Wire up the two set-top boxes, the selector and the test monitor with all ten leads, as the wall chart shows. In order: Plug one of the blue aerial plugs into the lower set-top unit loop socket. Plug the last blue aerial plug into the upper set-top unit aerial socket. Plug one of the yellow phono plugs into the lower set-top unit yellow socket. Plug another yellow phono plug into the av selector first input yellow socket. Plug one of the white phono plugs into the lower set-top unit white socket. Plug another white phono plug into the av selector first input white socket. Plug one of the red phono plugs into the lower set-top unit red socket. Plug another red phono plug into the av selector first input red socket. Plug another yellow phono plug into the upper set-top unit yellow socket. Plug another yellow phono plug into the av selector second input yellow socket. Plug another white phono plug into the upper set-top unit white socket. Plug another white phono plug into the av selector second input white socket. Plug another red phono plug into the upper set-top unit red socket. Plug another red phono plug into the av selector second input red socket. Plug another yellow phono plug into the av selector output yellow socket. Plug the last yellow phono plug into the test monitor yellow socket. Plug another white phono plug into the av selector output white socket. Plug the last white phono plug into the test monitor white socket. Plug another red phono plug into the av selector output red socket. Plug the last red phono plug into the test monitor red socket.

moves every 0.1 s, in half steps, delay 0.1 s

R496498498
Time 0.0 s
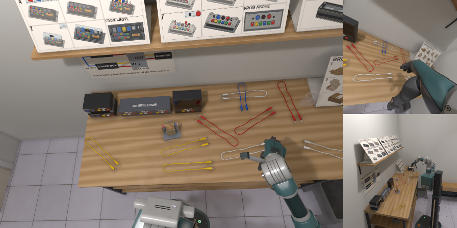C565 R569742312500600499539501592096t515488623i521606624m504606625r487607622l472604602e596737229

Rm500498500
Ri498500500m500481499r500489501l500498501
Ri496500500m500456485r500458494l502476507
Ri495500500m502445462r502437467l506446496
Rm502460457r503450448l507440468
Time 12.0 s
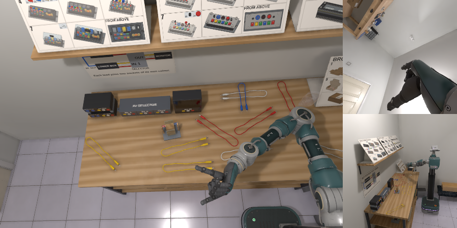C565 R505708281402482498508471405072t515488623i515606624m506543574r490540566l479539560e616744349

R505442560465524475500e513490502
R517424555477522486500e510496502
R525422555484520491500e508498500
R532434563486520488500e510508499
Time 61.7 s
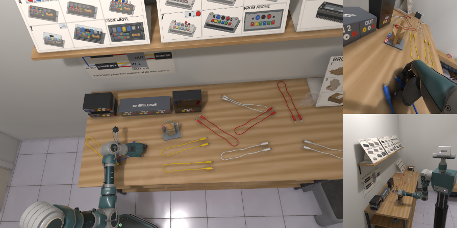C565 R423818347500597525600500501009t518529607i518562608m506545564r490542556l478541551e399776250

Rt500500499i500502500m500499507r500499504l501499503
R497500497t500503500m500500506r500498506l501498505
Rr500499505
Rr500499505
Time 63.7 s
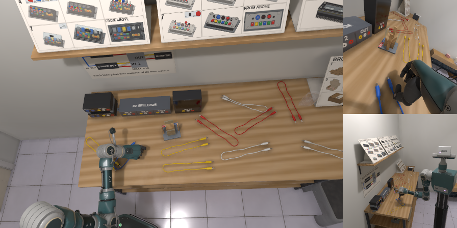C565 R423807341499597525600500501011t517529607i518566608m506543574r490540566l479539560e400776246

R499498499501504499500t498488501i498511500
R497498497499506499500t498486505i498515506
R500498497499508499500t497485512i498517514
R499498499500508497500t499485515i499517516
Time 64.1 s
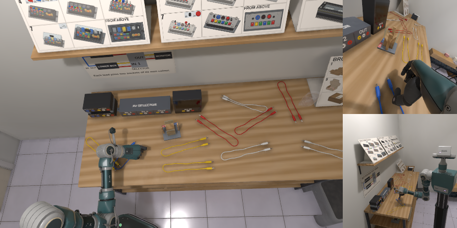C565 R423806341501597525600499498031t516516610i515580612m506543574r490540566l479539560e399776247

R499498499501508499500t501487512e501500510
R499496499501506499500t502493505i501504503
R500496497499506499500
R499498499499506499500t501498500
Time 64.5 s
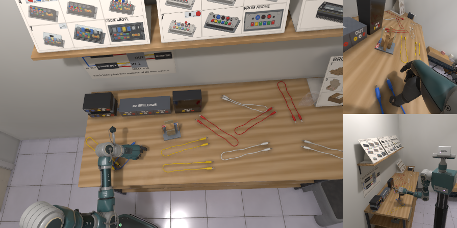C565 R423806341503597526600499493052t516501624i515594625m506543574r490540566l479539560e399776248

R499498499500510497500t500498500i500501500
R501492499499528493500t499498500
R501486499498546489500
R501486499496556487500t499500500
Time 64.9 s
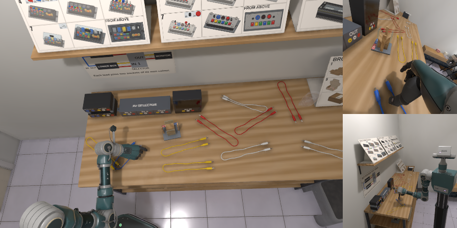C565 R424805340510597524597495478055t516499624i515595625m506543574r490540566l479539560e394777254

R501486499496558487500
R501490499495558488500e439494576
R501498499493552490500e421490576
R499520499495534494500e428490554
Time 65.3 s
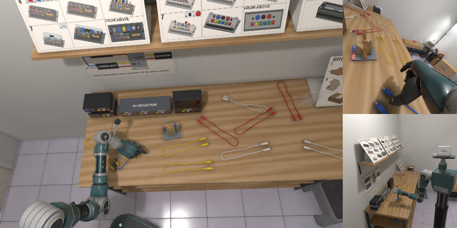C565 R426803340526596513579487440055t515499624i515595625m506543574r490540566l479539560e381776269

R499536499497516497500e449492527
R500538497e467496511
R500528497e478496506
R494516503e481496509
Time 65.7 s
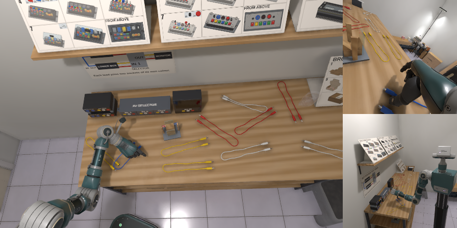C565 R426810340529595508571484432055t515499624i515595625m506543574r490540566l479539560e372775272

R491504508e481494515
R485498513e478492520
R482496516e478490523
R479498519e478488523
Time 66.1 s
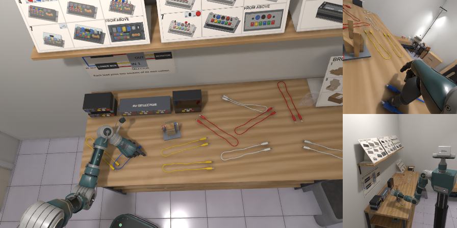C565 R423811342529595508571484432055t515499624i515595625m506543574r490540566l479539560e368774275

R479500516e478488523
R482498513
R485498511t500504500i500496500
R494500505503500500500t500506497i500490492
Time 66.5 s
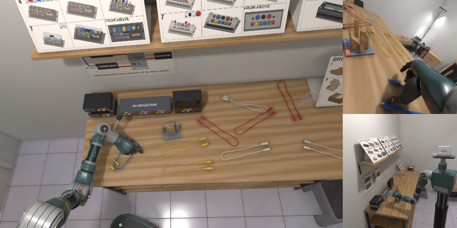C565 R419811346529595508571484432054t515500624i515594625m506543574r490540566l479539560e364772279

R501502499503500503500t500510491i500487485
R506504495504500504500t501513483i501488484
R506504495505500506500i501490490
R505506493507500507500t500511491i501490497
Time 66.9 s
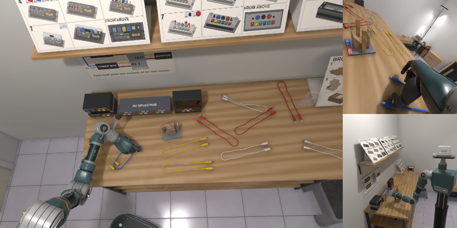C565 R419812346527596510572487431032t517514612i516578609m506543574r490540566l479539560e364772278

R507504493507500507500t500510497i501490499
R507506493505500506500t501511499i501495500
R507506493505500506500t501505500i500499500
R505504493505500506500t500498499i500497499l500500499
